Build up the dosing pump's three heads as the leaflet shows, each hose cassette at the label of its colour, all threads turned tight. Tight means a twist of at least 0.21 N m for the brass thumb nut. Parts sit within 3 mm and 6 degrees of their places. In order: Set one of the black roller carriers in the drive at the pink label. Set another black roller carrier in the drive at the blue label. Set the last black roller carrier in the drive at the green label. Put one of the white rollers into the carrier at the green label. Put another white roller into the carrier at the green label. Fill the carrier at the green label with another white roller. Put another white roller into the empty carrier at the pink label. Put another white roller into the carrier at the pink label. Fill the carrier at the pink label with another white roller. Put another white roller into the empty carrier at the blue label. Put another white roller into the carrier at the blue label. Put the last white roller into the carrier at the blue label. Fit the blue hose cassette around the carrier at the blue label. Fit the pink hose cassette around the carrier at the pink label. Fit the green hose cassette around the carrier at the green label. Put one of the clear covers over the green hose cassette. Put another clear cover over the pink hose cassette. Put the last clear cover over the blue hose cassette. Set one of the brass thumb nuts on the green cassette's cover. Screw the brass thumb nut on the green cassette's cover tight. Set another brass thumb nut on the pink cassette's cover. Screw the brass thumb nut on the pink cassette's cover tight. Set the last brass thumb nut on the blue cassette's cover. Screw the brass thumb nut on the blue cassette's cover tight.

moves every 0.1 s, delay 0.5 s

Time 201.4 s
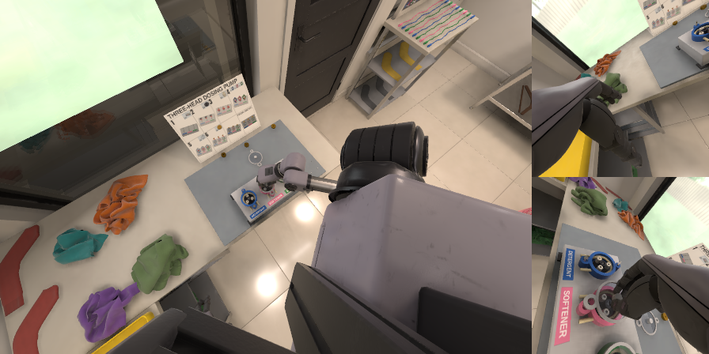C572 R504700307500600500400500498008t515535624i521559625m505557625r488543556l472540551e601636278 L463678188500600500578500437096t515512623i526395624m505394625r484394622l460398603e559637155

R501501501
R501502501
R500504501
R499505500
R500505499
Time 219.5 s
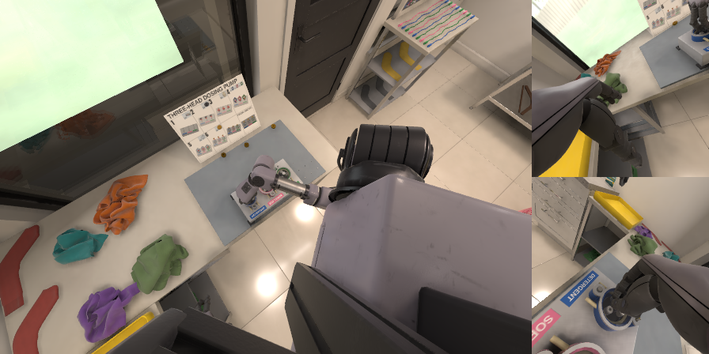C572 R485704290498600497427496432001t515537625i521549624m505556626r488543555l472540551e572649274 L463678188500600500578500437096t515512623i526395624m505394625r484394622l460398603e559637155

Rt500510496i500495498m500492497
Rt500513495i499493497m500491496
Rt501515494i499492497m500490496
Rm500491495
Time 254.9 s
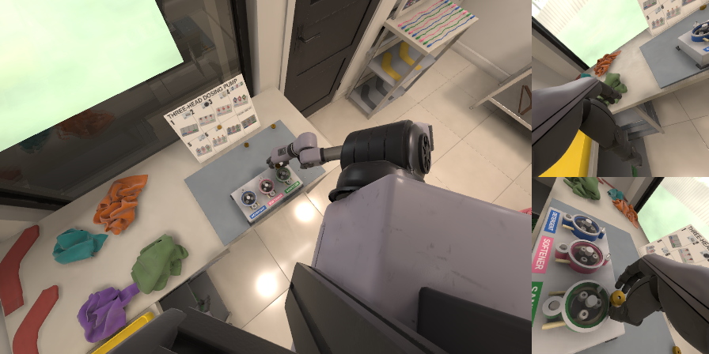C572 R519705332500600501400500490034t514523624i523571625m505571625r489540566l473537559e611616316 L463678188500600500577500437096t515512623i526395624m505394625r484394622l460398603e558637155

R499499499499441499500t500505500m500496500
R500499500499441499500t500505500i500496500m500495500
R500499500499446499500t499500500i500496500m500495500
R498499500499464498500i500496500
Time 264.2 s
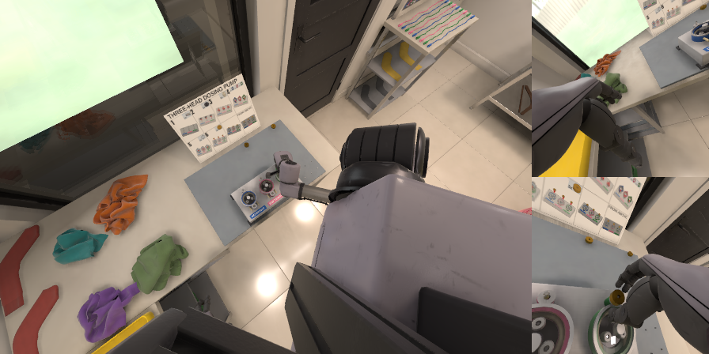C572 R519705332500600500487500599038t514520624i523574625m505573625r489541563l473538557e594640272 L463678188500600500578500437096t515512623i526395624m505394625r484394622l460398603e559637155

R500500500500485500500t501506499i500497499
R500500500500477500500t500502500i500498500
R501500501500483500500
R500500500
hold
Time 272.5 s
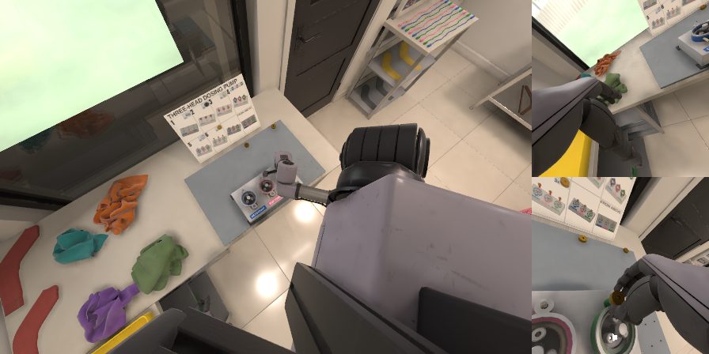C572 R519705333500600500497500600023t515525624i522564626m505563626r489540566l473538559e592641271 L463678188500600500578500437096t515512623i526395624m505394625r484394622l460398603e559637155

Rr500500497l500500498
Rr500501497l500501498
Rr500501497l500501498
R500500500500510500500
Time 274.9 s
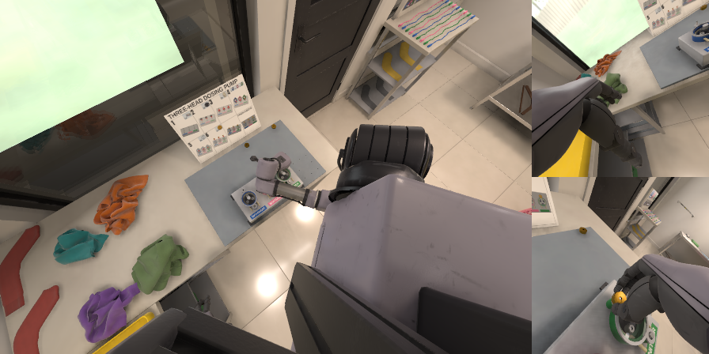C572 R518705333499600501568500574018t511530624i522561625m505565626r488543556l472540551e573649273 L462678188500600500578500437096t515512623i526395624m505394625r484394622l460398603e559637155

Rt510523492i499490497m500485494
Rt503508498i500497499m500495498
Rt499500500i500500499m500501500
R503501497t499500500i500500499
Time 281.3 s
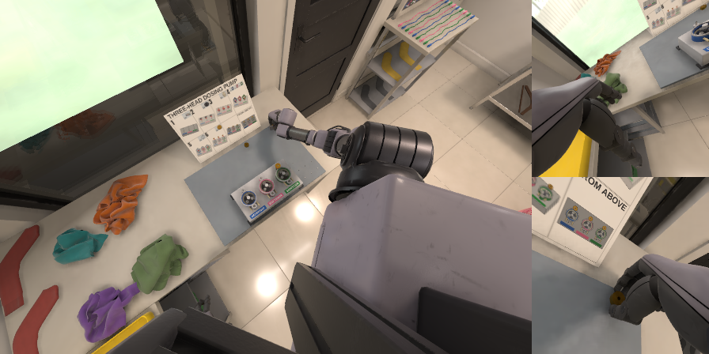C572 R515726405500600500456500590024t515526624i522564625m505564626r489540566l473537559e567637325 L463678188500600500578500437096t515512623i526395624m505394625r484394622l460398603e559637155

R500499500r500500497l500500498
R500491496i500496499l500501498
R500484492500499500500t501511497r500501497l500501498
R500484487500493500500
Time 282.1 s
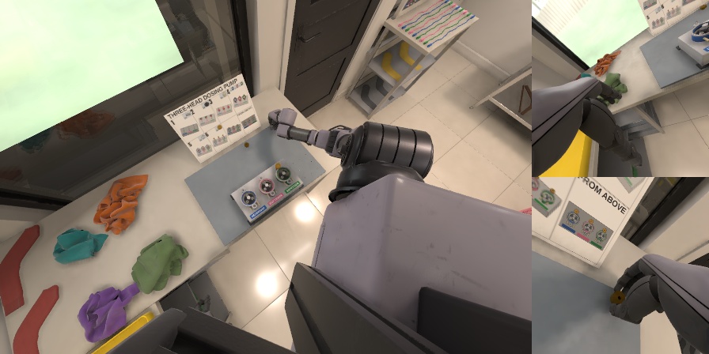C572 R515724403500600500456500590020t515528624i522563625m505563625r489540559l473538553e569637325 L463678188500600500578500437096t515512623i526395624m505394625r484394622l460398603e559637155

R500492483499465501500
R500491480499466500500l500501500
R499490478499465500500
R499490476499464500500
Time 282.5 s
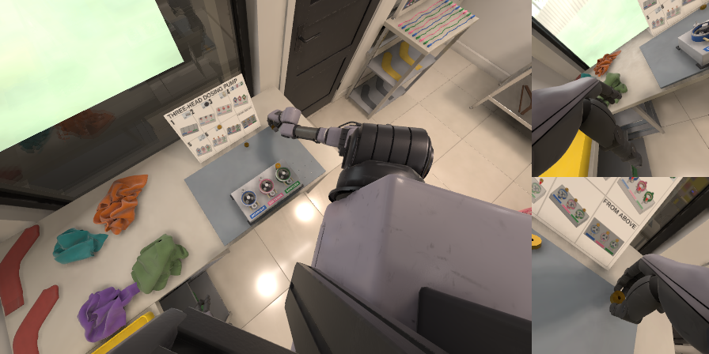C572 R515719398500600500436500577020t515528624i522563625m505563625r488542557l472539551e579633326 L463678188500600500578500437096t515512623i526395624m505394625r484394622l460398603e558637155

R498489476499465500500
R499489475499465500500
R499489475499465500500
R499490477499465501500
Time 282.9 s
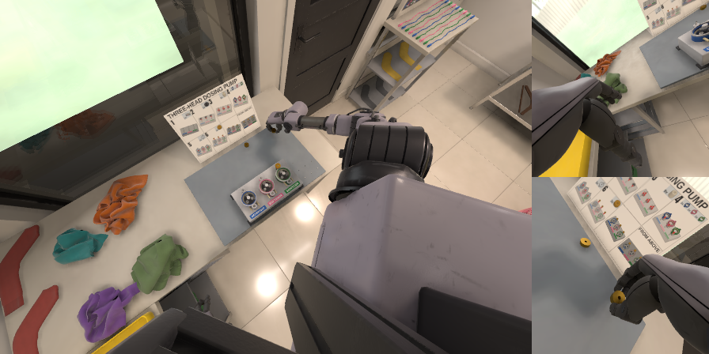C572 R515716390500600501407500538020t515528624i522563625m505563625r488543556l472540551e585624333 L463678188500600500577500437096t515512623i526395624m505394625r484394622l460398603e558637155

R498490477499465500500
R499490476499465500500
R499490476499466500500
R500490477499465500500
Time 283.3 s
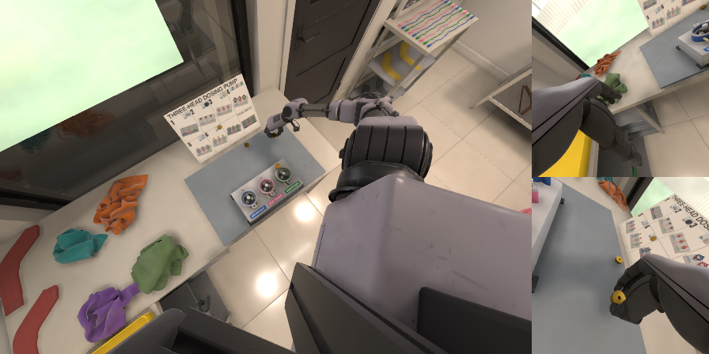C572 R515712380500600501401501489020t515528624i522563625m505563625r488543556l472540551e586616340 L463678188500600500578500437096t515512623i526395624m505394625r484394622l460398603e559637155

R499490477500465500500
R499490476500465500500
R499490476499465499500
R499490476499465499500
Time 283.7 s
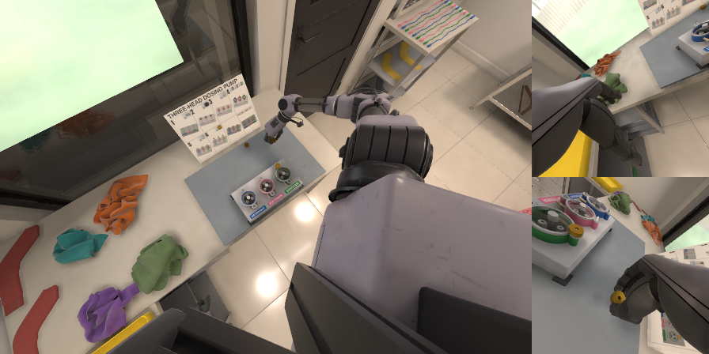C572 R514708370500600501418500442020t515528624i522563625m505563625r488543556l472540551e584614343 L463678188500600500578500437096t515512623i526395624m505394625r484394622l460398603e559637155

R498490476500465500500
R499491477500466500500
R499491478500468499500
R499493482500474499500
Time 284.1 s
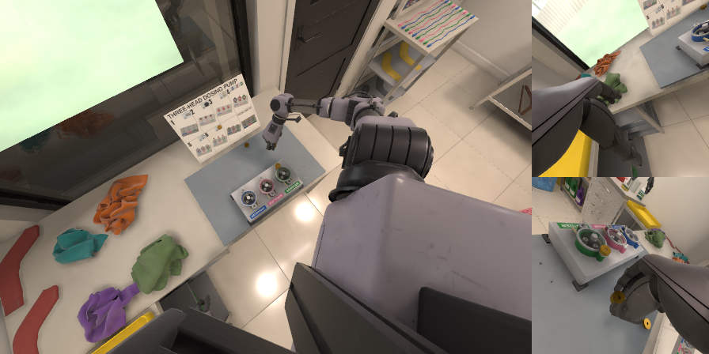C572 R514704360499600500455500410020t515528624i522563625m505563625r488543556l472540551e580617342 L463678188500600500578500437096t515512623i526395624m505394625r484394622l460398603e559637155

R499495487500480499500
R500497494500490499500
hold
R500499500
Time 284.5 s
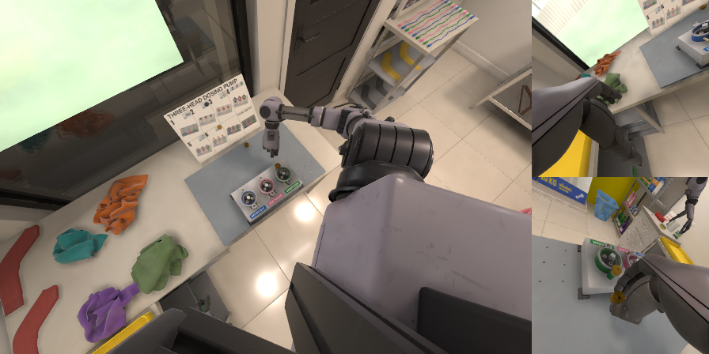C572 R514700350499600500504500400020t515528624i522563625m505563625r488543556l472540551e576624338 L463678188500600499578500437096t515512623i526395624m505394625r484394622l460398603e559637155

R500500500499500500500
hold
R499500500500500500500
hold
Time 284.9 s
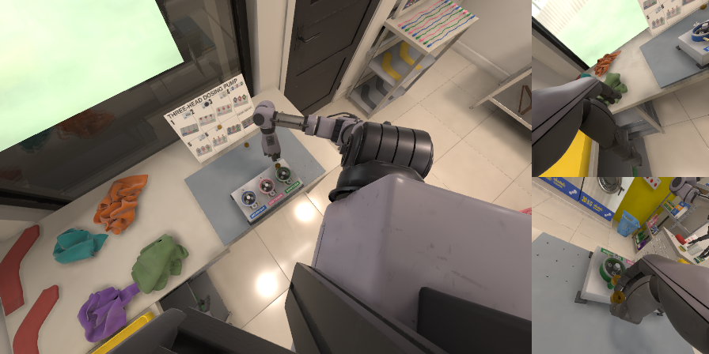C572 R514698345500600500527500404020t515528624i522563625m505563625r488543556l472540551e572630333 L463678188500600500578500437096t515512623i526395624m505394625r484394622l460398603e559637155

hold
B499500501
B495501509
R501500500 B487503525
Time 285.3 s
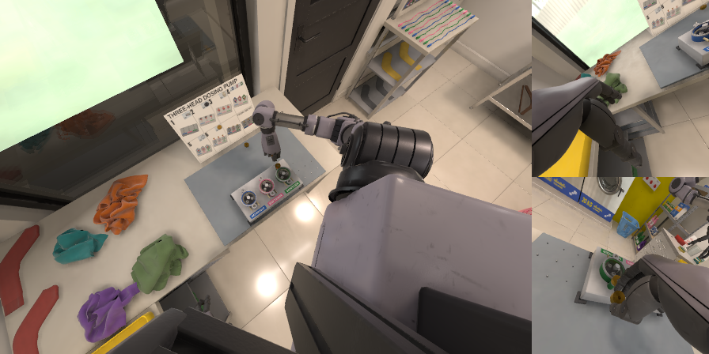C572 R514698345500600500527500404020t515528624i522563625m505563625r488543556l472540551e572630333 L463678188500600500578500437096t515512623i526395624m505394625r484394622l460398603e559637155

B478505542
B471507556
B465508566
B464508569
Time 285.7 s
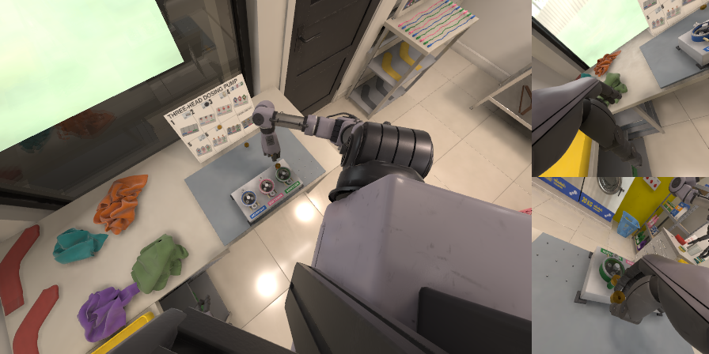C572 R513698345500600500527500404020t515528624i522563625m505563625r488543556l472540551e572631333 L463678187500600500578500437096t515512623i526395624m505394625r484394622l460398603e559637155

B466507566
B470506559
B476505545
B484504530
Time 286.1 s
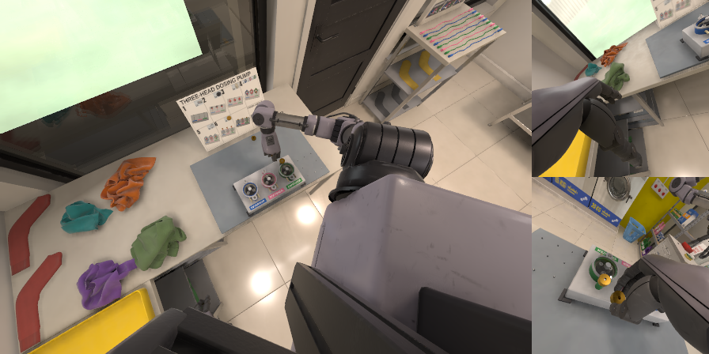C571 R510697344500600500531500405020t515528624i522563625m505563625r488543556l472540551e570629334 L465676184500600500580500440096t515512623i526395624m505394625r484394622l460398603e558636156

hold
hold
hold
hold
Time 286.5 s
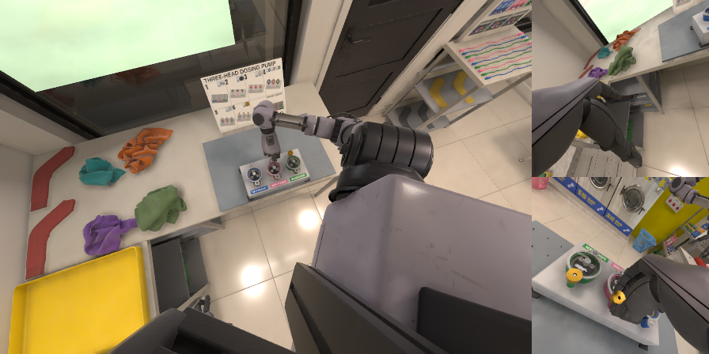C572 R506697346500600500530500405020t515528624i522563625m505563625r488543556l472540551e565629335 L459676186500600500579500439096t515512623i526395624m505394625r484394622l460398603e554636157

hold
Rt500515496
hold
hold
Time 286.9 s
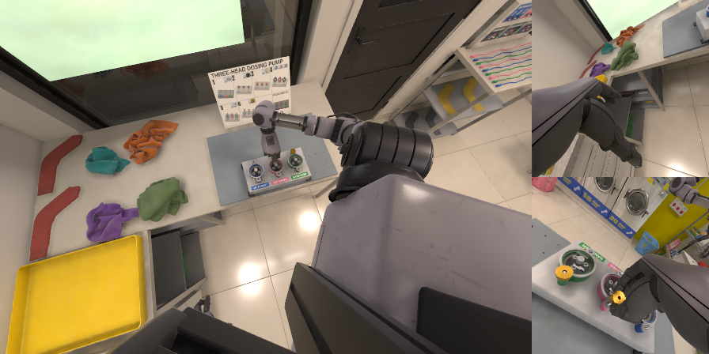C570 R512696351500600500528500404020t515528624i522563625m505563625r488543556l472540551e570628338 L461675193500600500578500437096t515512623i526395624m505394625r484394622l460398603e558635160

R500507500
R500513500
R500515499
R500512500
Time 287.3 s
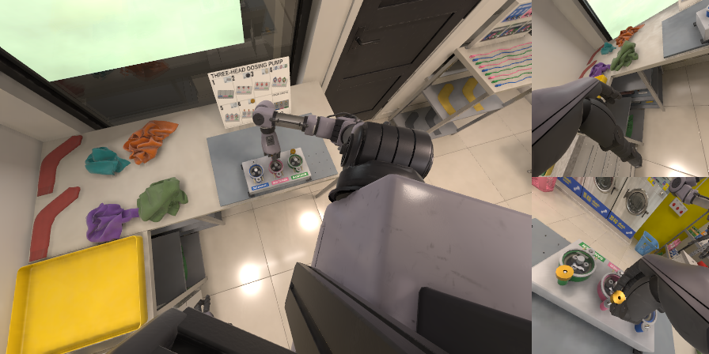C570 R512696351500600500528500404020t515528624i522563625m505563625r488543556l472540551e570628338 L462675193500600500578500437096t515512623i526395624m505394625r484394622l460398603e558635160

hold
R500502500
hold
hold
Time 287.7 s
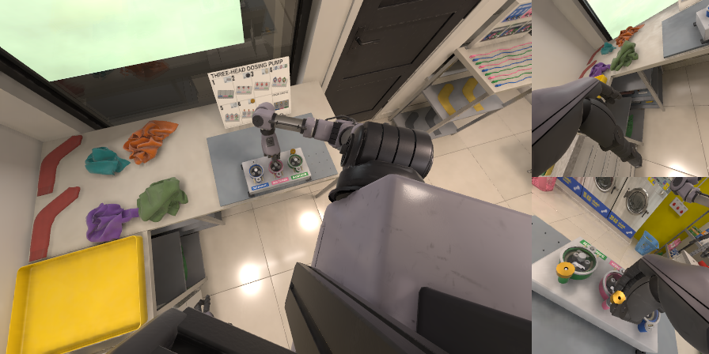C570 R512700350500600500528500404020t514528624i522563625m505563625r488543556l472540551e569630337 L462675192500600500578500437096t515512623i526395624m505394625r484394622l460398603e558635160

R500501500500523500500t502519494i500493498m500490496
R500501499500546500500t503529489i499488496m500485493
R500500500500558500500t503530488i499487495m500485493
R500500499500559500500m500484493
R500500499500560501500
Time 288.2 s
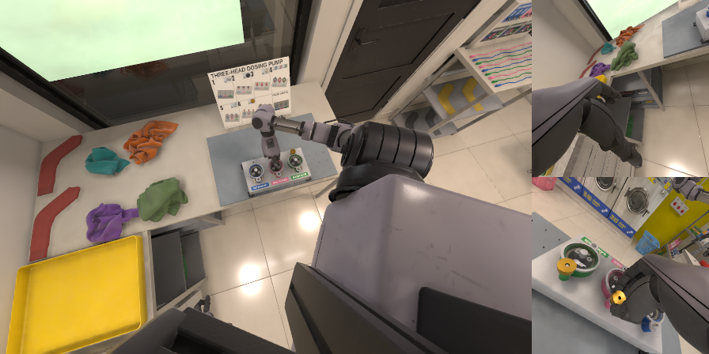C570 R512702351500600500528500404020t514528624i522563625m505563625r488543556l472540551e567632335 L462675193500600500578500437096t515512623i526395624m505394625r484394622l460398603e558635160

R500501500500558501500
R500501500500552501500
R500501500500546501500
R500501500500543501500
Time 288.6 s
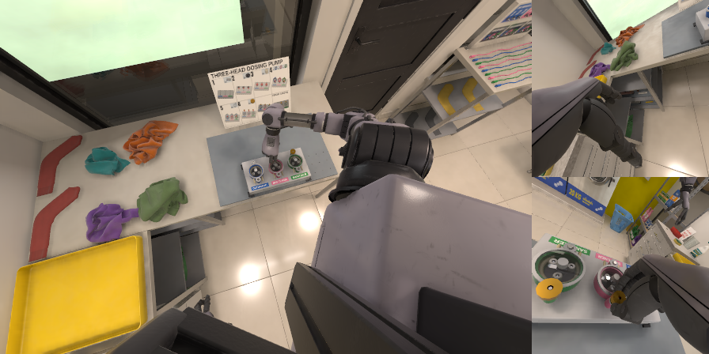C570 R512702351501600500478501403019t514529624i522562625m505563625r488543556l472540551e579622341 L462675193500600500578500437096t515512623i526395624m505394625r484394622l460398603e558635160

R500500500500542501500
R500500499501541501500
R500500499501544500500
R500500500500548500500
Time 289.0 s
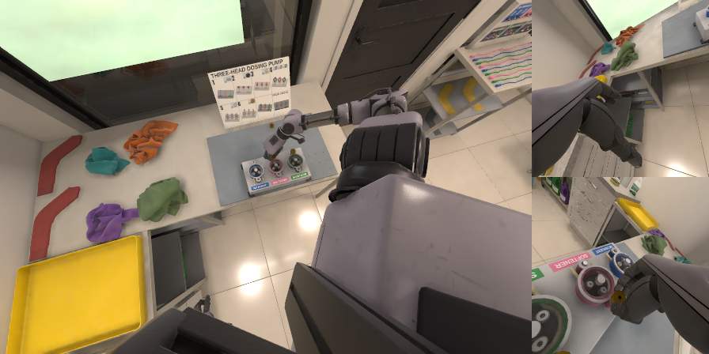C570 R512702350501600500414501449018t514530624i522563624m505563625r488543556l472540551e594607345 L462675193500600500578500437096t515512623i526395624m505394625r484394622l460398603e558635160

R500501500500553500500
R500501500501556500500
R500500500501558500500t505529489m500483492
R500500501501559500500
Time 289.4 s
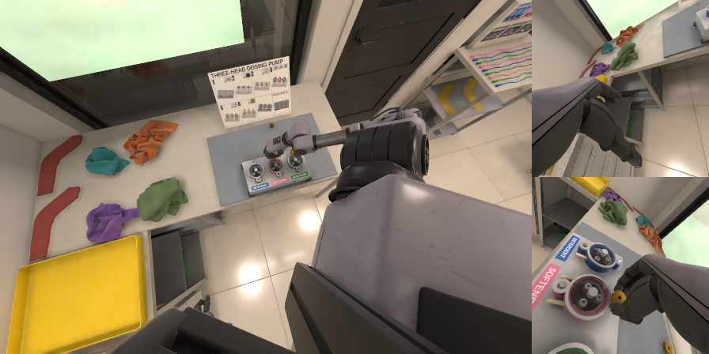C570 R511702350500600500400500507019t514530624i522563624m505563625r488543556l472540551e603613330 L462675192500600500578500437096t515512623i526395624m505394625r484394622l460398603e558635160

R500500501500558499500
R500500500500559499500
R500501500500559499500t502520494i499491498m500489496
R500500500500558499500t500505499i500498499m500497499
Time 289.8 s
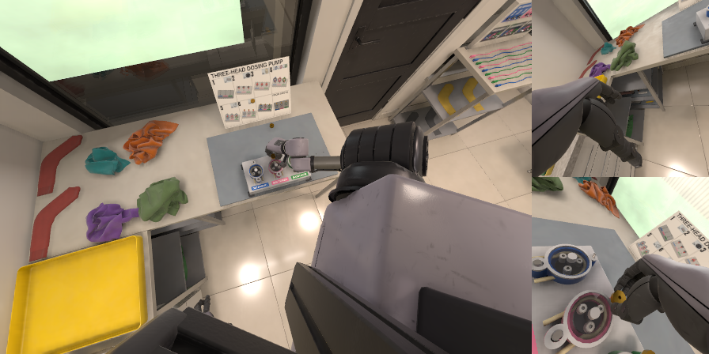C570 R511702350500600499429501571019t514530624i522563624m505563625r488543556l472540551e602628307 L462675193500600500578500437096t515512623i526395624m505394625r484394622l460398603e558635161

R500500500500544499500t500499500i500501500m500501500
R501500499500503499500
R502500498500464499500t501500500i500501500
R503500498500445499500t500499500i500501500m500500499
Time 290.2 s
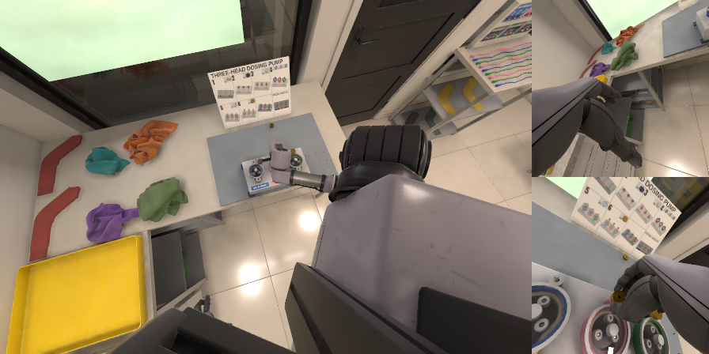C570 R511702351499600499506501600019t515529624i522563624m505563625r488543556l472540551e584642291 L462675193500600499578500437096t515512623i526395624m505394625r484394622l460398603e558635161

R501500499500442500500t500497500i500503500m500503500
R500499500500441501500t500495500i501506500m500506500r500499504l500499503
R500499500500442501500i501507500r500499505l501498505
R500499500500442501500t500498500i500504500r500499505l501498506
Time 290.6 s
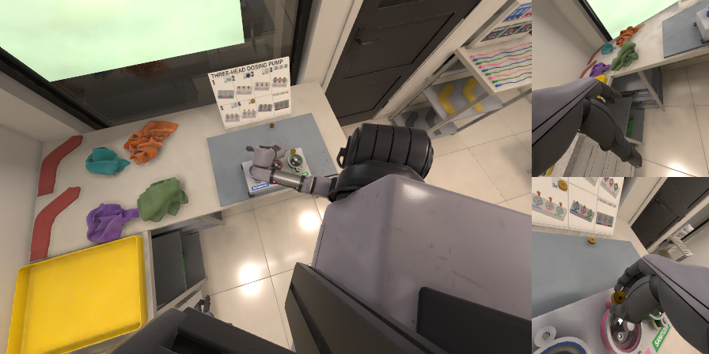C570 R511702351499600500554501584022t515528624i522564625m505566626r488543556l472540551e570647291 L461675193500600500578500437096t515512623i526395624m505394625r484394622l460398603e558635160

R500499500499442501500i500499500r500499505
R500499500499443501500r500499505l500499503
R500499500499447501500r500499504
R500499500499451501500l500500502
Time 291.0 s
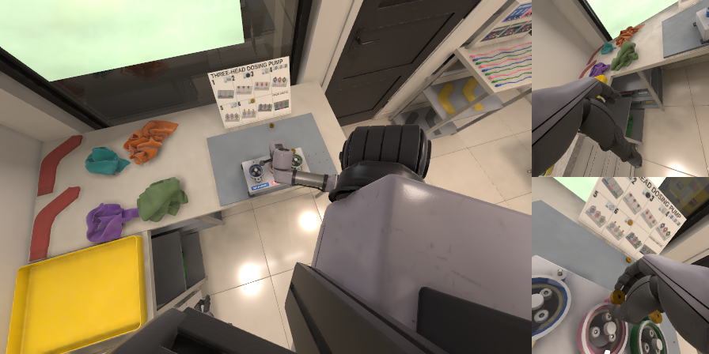C570 R511702350501600500477500597029t515524624i522569625m505568625r488542557l472540552e591638294 L462675193500600500578500437096t515512623i526395624m505394625r484394622l460398603e558635160

R500499501499456501500l500500501
R500500501500459500500
R499500500500459500500
R499499500499458500500
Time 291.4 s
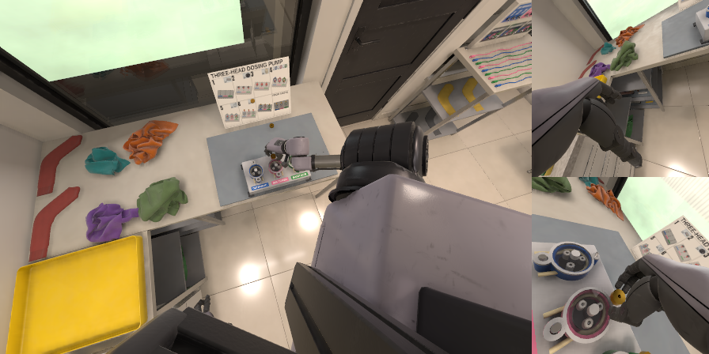C570 R512702350501600500413501550034t515522624i523571625m505571625r489541564l473538558e604623315 L462675193500600500578500437096t515512623i526395624m505394625r484394622l460398603e558635160

R499498500499455500500
R499498499499450500500
R499499498498444500500t500502500i500499500m500498500
R499499499498442500500t500504500i500497500m500496500
